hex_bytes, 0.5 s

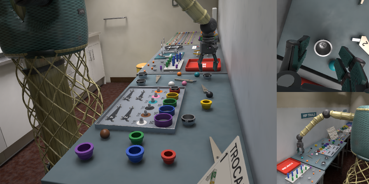R 360 364 1251, 0 100 0, -100 0 8, 66. Base. Camera 431, -3 35 93, 100 9 0

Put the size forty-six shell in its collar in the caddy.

7EF801917800800800685800800800
